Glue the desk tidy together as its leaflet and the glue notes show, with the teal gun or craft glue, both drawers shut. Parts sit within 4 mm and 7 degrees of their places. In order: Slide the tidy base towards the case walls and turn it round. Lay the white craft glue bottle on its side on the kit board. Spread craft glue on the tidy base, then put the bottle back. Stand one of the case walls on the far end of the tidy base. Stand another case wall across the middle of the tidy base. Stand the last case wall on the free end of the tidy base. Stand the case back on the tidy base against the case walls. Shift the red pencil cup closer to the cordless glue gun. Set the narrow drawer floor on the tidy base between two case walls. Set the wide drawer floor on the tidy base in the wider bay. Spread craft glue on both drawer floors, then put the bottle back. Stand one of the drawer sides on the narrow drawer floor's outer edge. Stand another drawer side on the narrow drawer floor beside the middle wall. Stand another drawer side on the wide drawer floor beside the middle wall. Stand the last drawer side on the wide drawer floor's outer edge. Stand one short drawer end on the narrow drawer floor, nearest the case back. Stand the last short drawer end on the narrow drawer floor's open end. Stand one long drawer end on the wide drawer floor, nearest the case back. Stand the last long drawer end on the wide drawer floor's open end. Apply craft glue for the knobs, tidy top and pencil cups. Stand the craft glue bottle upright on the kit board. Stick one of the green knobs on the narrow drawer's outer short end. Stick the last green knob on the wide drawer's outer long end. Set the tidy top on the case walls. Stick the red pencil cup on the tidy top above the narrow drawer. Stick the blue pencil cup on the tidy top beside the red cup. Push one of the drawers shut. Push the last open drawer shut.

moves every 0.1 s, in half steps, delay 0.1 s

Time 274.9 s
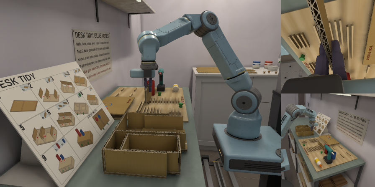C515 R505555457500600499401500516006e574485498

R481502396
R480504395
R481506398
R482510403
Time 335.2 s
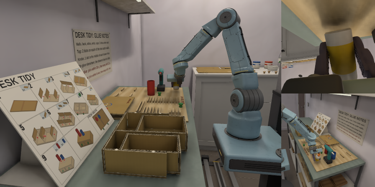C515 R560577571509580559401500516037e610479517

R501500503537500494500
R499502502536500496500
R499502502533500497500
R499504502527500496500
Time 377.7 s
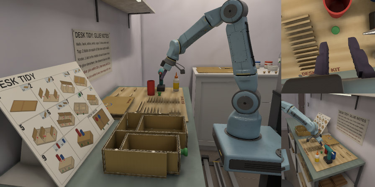C515 R528560541457590508519500598032e603473489

R500558500
R500544500e485508526
R501522498
R502506501
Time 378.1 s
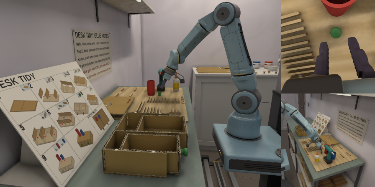C515 R528573541458590508519500598032e598474494

R500500500
hold
R500502500
R495512502
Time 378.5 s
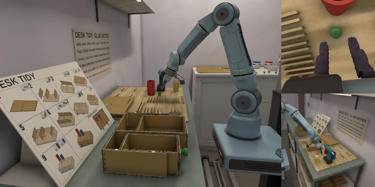C515 R528574541457590508519500598032e598475495

R487524503
R483532502
R485532503
R488526505
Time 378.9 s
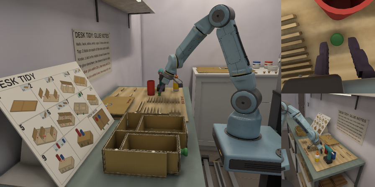C515 R525579541458590508519500598032e594476498

R492520507
R495510504
hold
hold
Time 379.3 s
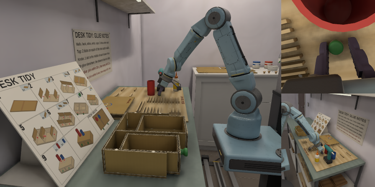C515 R524583542457590508519500598032e591478501

R500500500500500500486
hold
hold
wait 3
R502500501500500500492
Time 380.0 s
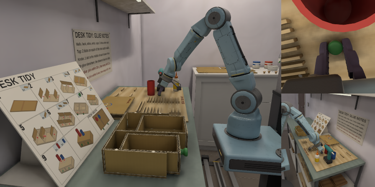C515 R524583542457590508519500598022e591478501

hold
R500500500
hold
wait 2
R503484499
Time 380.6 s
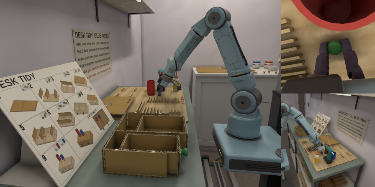C515 R524583542457590508519500598021e591478501

R507468499
R515466497
R520472497
R515458497
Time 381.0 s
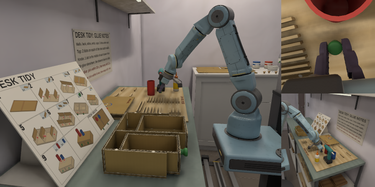C515 R525577542457590508519500598021e594476498

R505440498
R500430500
R500430500
R500432500
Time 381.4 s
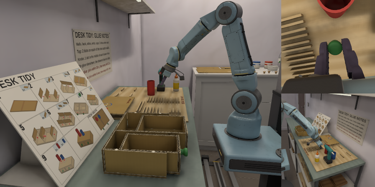C515 R527565542457590508519500598021e601473492

R498434499
R498448495501496498500
R502466487503492499500
R504480475506484496500
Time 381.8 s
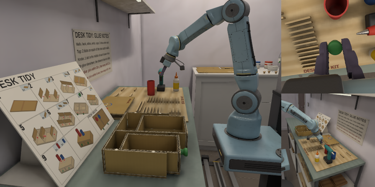C515 R527552541458590508518500598021e606472488

R506490462510476494500
R507496452513470493500
R510498446513468493500
R510500445513468493500
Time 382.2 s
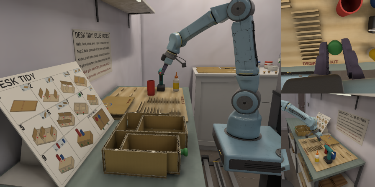C515 R528549534460591508502492600021e610471484

R508502446513466493500
R508504446511466492500
R508504446511466492500
R510504446513466493500
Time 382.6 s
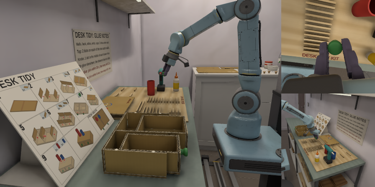C515 R530549521463593506476484596021e615470479

R510504446513466493500
R510504446511466492500
R508506446511466492500
R508506446510466494500
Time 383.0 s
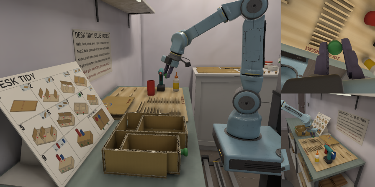C515 R532550509467594506451478584021e619470476

R510506446509466496500
R510508445511464497500
R509506444512464495500
R508506446511466497500
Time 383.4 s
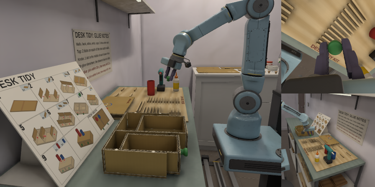C515 R534551497469595505430474566021e623470474

R508508446511466497500
R508508446511466497500
R507508447510466498500
R508508446510464498500
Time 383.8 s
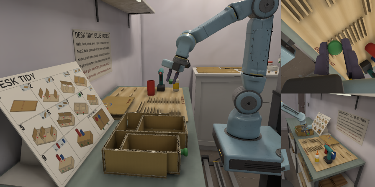C515 R535553485471595505414471543021e625470473

R509508444509464500500
R508510446511466501500
R508510446513466502500
R507508447513466502500
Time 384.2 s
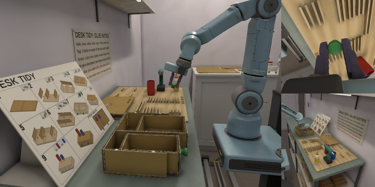C515 R537555473470595505406469516021e627470472

R508508446512464504500
R508510446512466504500
R505510446513466505500
R505510446514466507500
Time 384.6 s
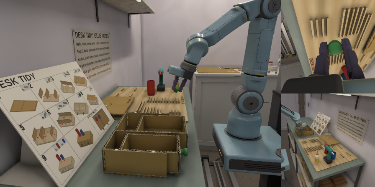C515 R539557461466594505406467488021e628470471

R507510447514468507500
R506510449513468509500
R504510448515468510500
R506510449517470511500
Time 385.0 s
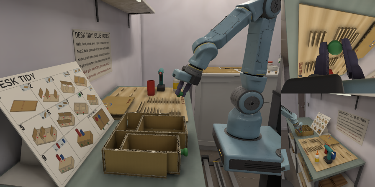C515 R540559449459591506415465462021e627470471

R505512451517470511500
R505512451518470514500
R505510451518472514500
R504510453520474515500
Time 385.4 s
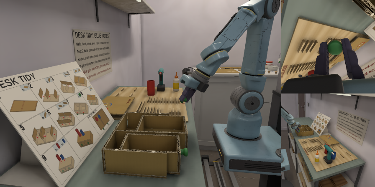C515 R541561438450586507430464438021e624470469

R504512453521474515500
R503512454521474515500
R503512454522474518500
R503512454522476518500
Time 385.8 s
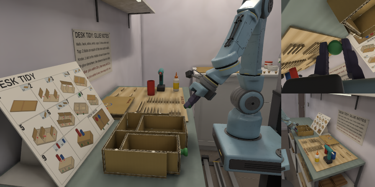C515 R542564428439579509447469421021e616470468

R503512454524478519500
R502512456523480521500
R502514456523480521500
R501516458525482522500
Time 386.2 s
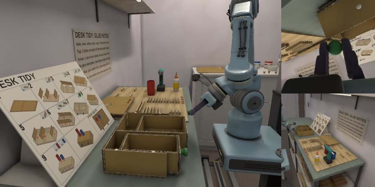C515 R543567418427568511466477409021e602472465

R502518461525484522500
R503522463526486520500
R503522468522488518500
R502524474517490515500
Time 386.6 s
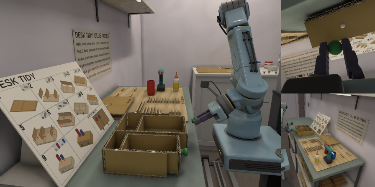C515 R543571409416554512480491402021e588478453

R502524483512494511500
R501516494506498505500
hold
hold
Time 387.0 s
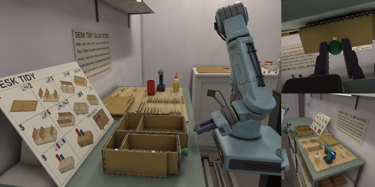C515 R544575405412545513485500401021e582484443

hold
R488506501500498500500
R477510502500496500500
R473510504
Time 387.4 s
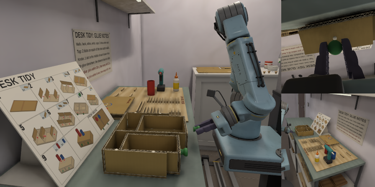C515 R543576405412545512486500401021e581484443

R479506502499498502500
R483504502
R487500503
hold
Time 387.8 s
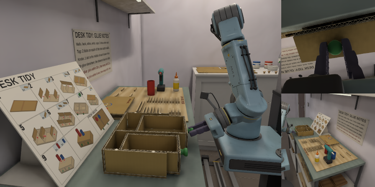C515 R538578406411544511487499401021e579485444

R498500499
hold
hold
hold
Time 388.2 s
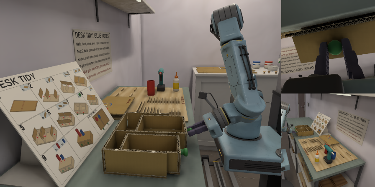C515 R537578406411544511487499401021e579485444

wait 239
R500500500500500500510
hold
hold
hold
hold
